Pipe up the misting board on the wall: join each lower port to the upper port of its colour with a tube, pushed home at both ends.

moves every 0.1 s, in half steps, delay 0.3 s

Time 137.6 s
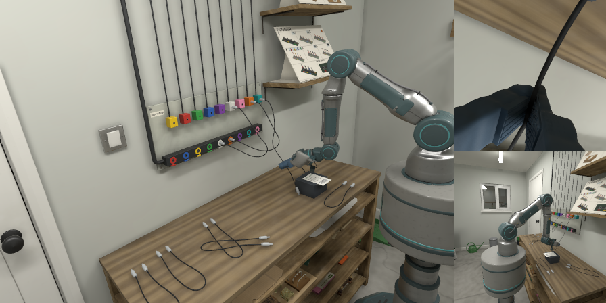C521 R554647573419542541455500411000e616525539

R485454513
R469468513
R459484512
R457504512
R464520518
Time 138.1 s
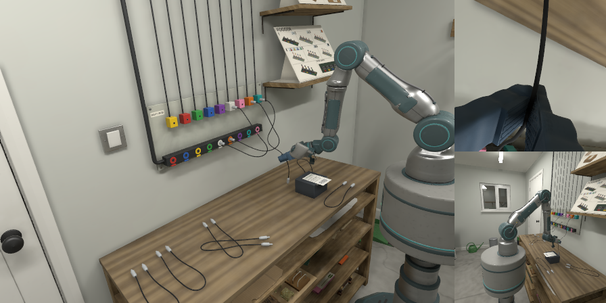C521 R552637576419542541455500411000e621517535

R476532522
R486536523
R494534521
R500526516
R501516510
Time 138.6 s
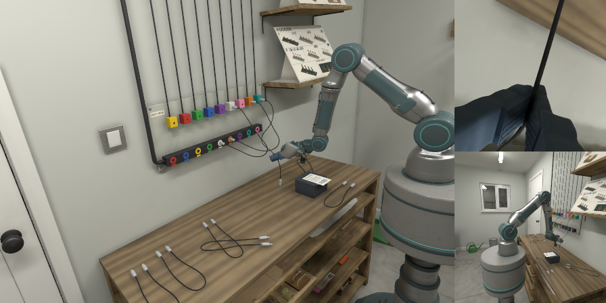C521 R543641581419543541455500411000e616523538

hold
R502500500
hold
hold
R502498498500500500540
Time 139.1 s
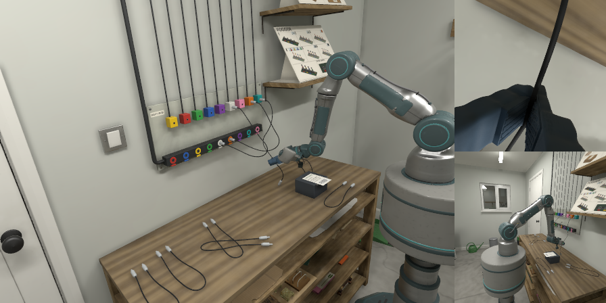C521 R542646584419542541455500411000e615527541

R502498498500500500540
R502498498500500500540
R502498498500500500529
hold
hold
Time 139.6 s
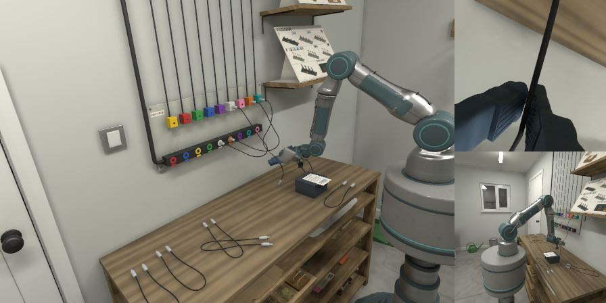C521 R542646584419542541455500411027e615527541

R508492495
R517486484
R529480471
R540474458
R544476456494500499508
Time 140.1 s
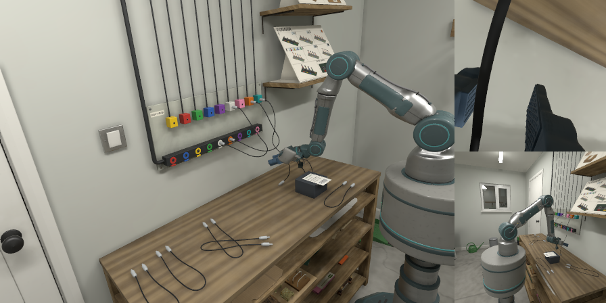C521 R543646583419543541455500411044e615526540

R540484458482500496500
R537494462471500493500
R535500463465502487500
R536500460464502483500
R538500458464502481500
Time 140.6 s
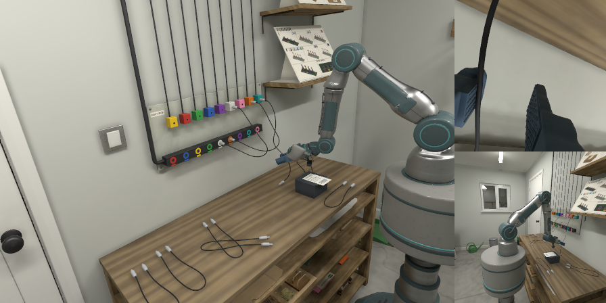C521 R552642573420547537454493411052e621517536

R540502458466504479500
R540504456467506475500
R542502454473506470500
R544500452477508468500
R544496454483510466500
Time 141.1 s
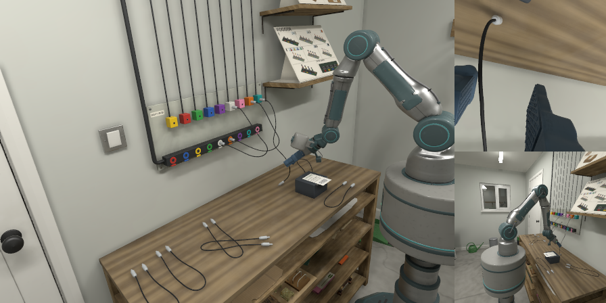C521 R561642563430568522449474418052e630507529

R542494456488510463500
R542484460496512462500
R545472462508514463500
R541464468515512470500
R528466477516508480500
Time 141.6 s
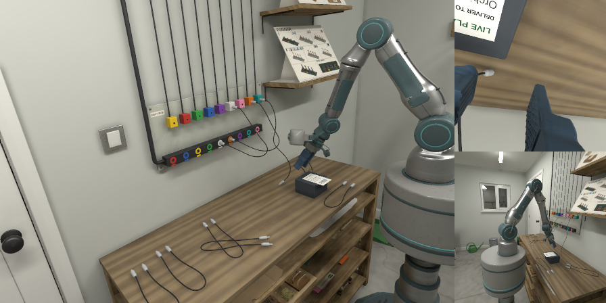C521 R572642552455588514435479427052e636498517

R513476493511506491500
hold
hold
R504498500500500500500
hold
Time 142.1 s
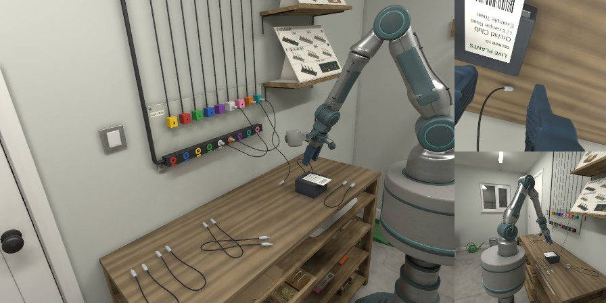C521 R579635547474593527427500432052e640494507

R502498498
hold
hold
R501500506495496507492
R499502514491492513500
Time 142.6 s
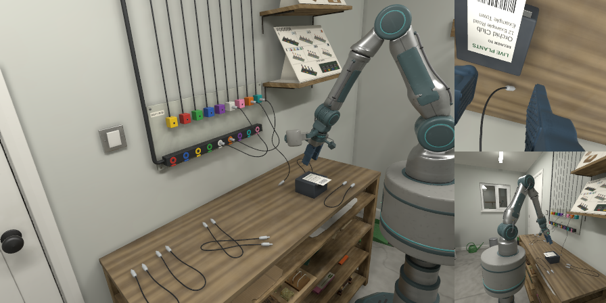C521 R579635547474593527427500432052e640494507

R495504529490488523500
R490506537491484531500
R488504543497484534500
R488502547503486536500
R486500548511486535500
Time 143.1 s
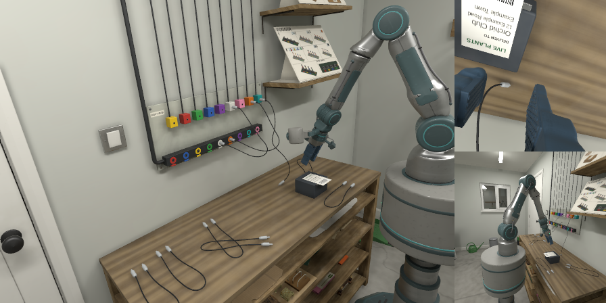C521 R577636551463591520432488428044e642495514

R488502545517488534500
R488502543521490532500
R488500539525490528500
R487500535531492525500
R487502533532496523500
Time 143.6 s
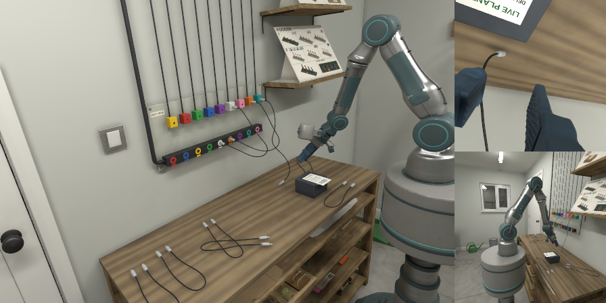C521 R574637562435573519448474419044e639501529

R487502531534498519500
R487502529536498515500
R485504528533498513500
R481508528527500509500
R473512533517500504500
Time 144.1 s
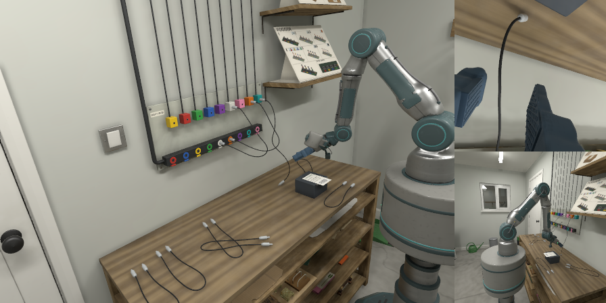C521 R570638572421552531457488411044e632512540

R465516534
R459520530
R458520524
R466516517
R477510512
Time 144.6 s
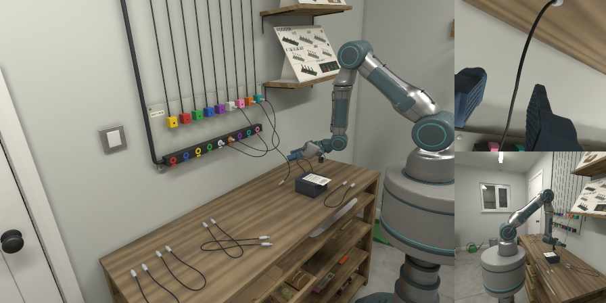C521 R563641580418542538458501409044e626521545

R488504505
hold
hold
hold
hold
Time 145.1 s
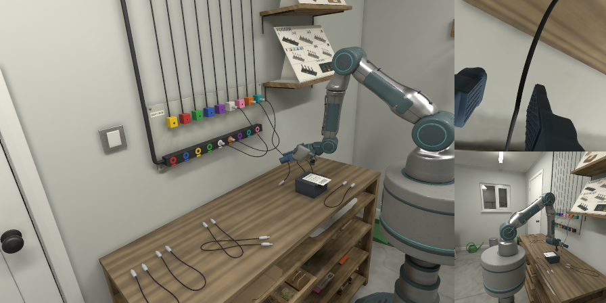C521 R556645584418543538458500409044e622524546

R502498500500500502460
R502498498500500502460
R502498498500500500460
R502498498500500500466
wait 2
R502494500
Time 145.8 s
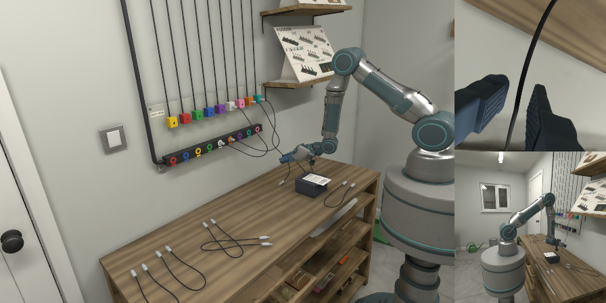C521 R556645584418542538458500409000e622525546

R502486504
R505474506
R504460502
R501452490
R493462473
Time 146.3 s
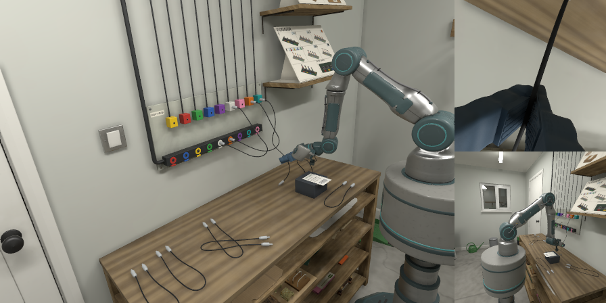C521 R556644585418542538458500409000e624523546

R484476457
R481490450
R479494448
R481496446500500500500
R481498446
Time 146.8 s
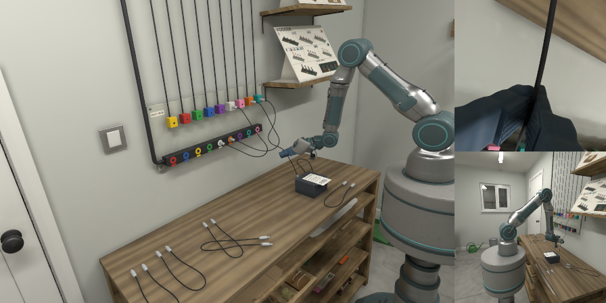C521 R555636579418542538458500409000e624516538

R481498446
R481498448
R481498448
R479502454
R480514478
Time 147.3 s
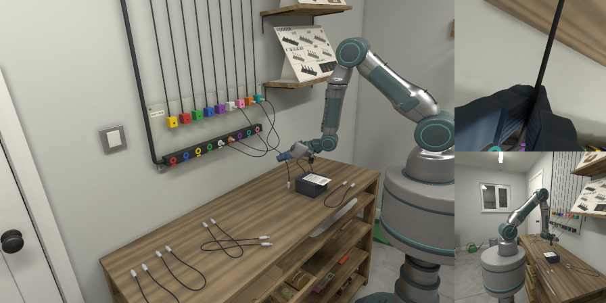C521 R549635566418542539457500409000e618515529

R480524506
R487528531
R494526543
R499524548
R498522546
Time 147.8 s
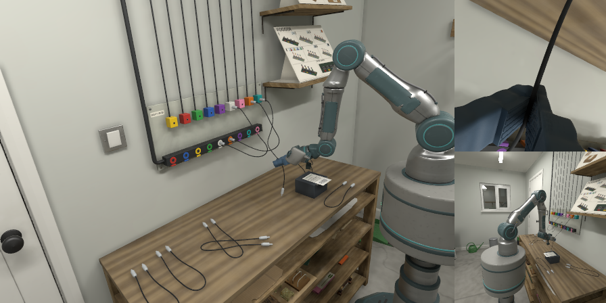C521 R544639560418542539458500409000e613520527

R499518536
R501512526
R501506512
hold
hold
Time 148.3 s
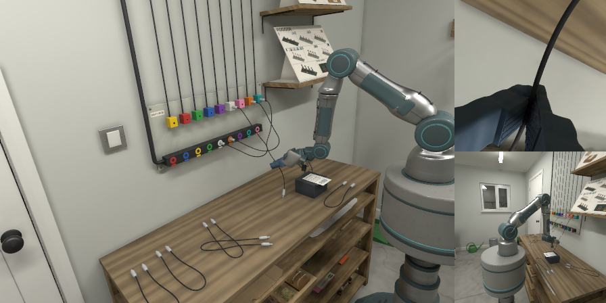C521 R542645571418542538458500409000e612526536

R502496500
hold
hold
R502496500
hold
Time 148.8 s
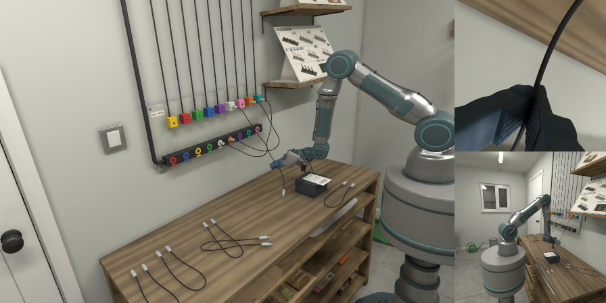C521 R542646572418542538458500409000e612526536

R502496500
hold
hold
R502496500500500500540
R502496500500500500540
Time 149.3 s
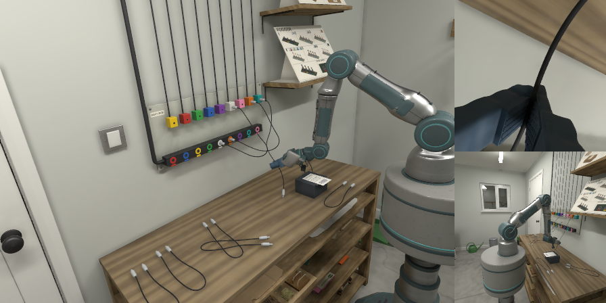C521 R542646572418542538458500409000e612526536

R502498498500500500540
R502498498500500500530
hold
hold
hold
